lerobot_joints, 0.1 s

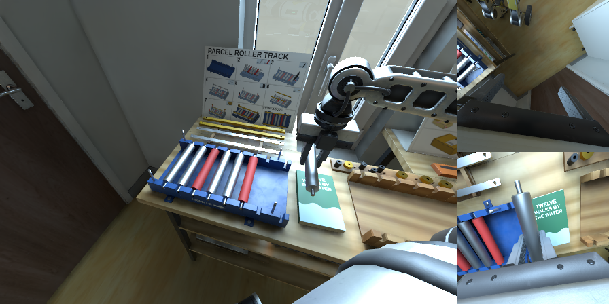R joints 95 88 -93 128 -88 92 80, 313 -349 126, 0 0 -100, -64 -76 0, 27. L joints 152 62 -123 103 -60 107 -143, 360 329 340, 0 0 -100, 0 100 0, 110. Torso joints 421. Base. Head -23 44. Camera 116 -32 448, 67 -28 -69, -39 -92 0
{"right_j1.pos": 94.9, "right_j2.pos": 87.8, "right_j3.pos": -92.6, "right_j4.pos": 127.9, "right_j5.pos": -88.3, "right_j6.pos": 91.9, "right_j7.pos": 80.2, "right_grip.pos": 25, "left_j1.pos": 151.6, "left_j2.pos": 62.5, "left_j3.pos": -122.9, "left_j4.pos": 102.6, "left_j5.pos": -59.6, "left_j6.pos": 107.3, "left_j7.pos": -143.1, "left_grip.pos": 100, "t1.pos": 420.7, "forward.pos": 0.0, "left.pos": 0.0, "turn_left.pos": 0.0, "pan.pos": -22.9, "tilt.pos": 43.5}

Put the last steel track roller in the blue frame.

{"right_j1.pos": 95.3, "right_j2.pos": 77.8, "right_j3.pos": -93.4, "right_j4.pos": 127.1, "right_j5.pos": -87.9, "right_j6.pos": 90.8, "right_j7.pos": 89.1, "right_grip.pos": 0, "left_j1.pos": 151.6, "left_j2.pos": 62.6, "left_j3.pos": -122.9, "left_j4.pos": 102.6, "left_j5.pos": -59.6, "left_j6.pos": 107.3, "left_j7.pos": -143.2, "left_grip.pos": 100, "t1.pos": 420.8, "forward.pos": 0.0, "left.pos": 0.0, "turn_left.pos": 0.0, "pan.pos": -22.9, "tilt.pos": 43.5}
